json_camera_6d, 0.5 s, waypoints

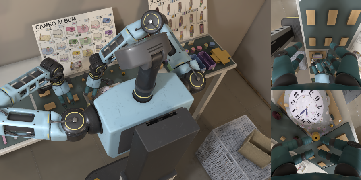R -220 4 1396, -26 55 79, -16 78 -60, 16, tips 19 -16 109, 19 17 109, -19 12 107, -19 -12 106. L -313 32 1257, 4 52 85, -45 -75 48, 70, tips 19 43 131, 19 -43 131, -19 -43 131, -19 43 131. Base. Camera 1204, 12 -59 -80
{"right": {"position": [-0.220, 0.004, 1.396], "rotation": [0.954, 0.279, 0.113, -0.158, 0.785, -0.599], "gripper": 0.016, "thumb": [0.019, -0.016, 0.109], "index": [0.019, 0.017, 0.109], "middle": [-0.019, 0.012, 0.107], "ring": [-0.019, -0.012, 0.106]}, "left": {"position": [-0.313, 0.032, 1.257], "rotation": [-0.893, 0.400, -0.206, -0.448, -0.753, 0.481], "gripper": 0.070, "thumb": [0.019, 0.043, 0.131], "index": [0.019, -0.043, 0.131], "middle": [-0.019, -0.043, 0.131], "ring": [-0.019, 0.043, 0.131]}, "base": [0.000, 0.000, 0.000]}

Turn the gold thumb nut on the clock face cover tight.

{"right": {"position": [-0.209, 0.022, 1.386], "rotation": [0.379, -0.624, 0.684, 0.909, 0.391, -0.146], "gripper": 0.017, "thumb": [0.019, -0.016, 0.109], "index": [0.019, 0.017, 0.109], "middle": [-0.019, 0.017, 0.109], "ring": [-0.019, -0.016, 0.108]}, "left": {"position": [-0.313, 0.032, 1.257], "rotation": [-0.893, 0.400, -0.206, -0.448, -0.753, 0.482], "gripper": 0.070, "thumb": [0.019, 0.043, 0.131], "index": [0.019, -0.043, 0.132], "middle": [-0.019, -0.043, 0.131], "ring": [-0.019, 0.043, 0.131]}, "base": [0.000, 0.000, 0.000]}
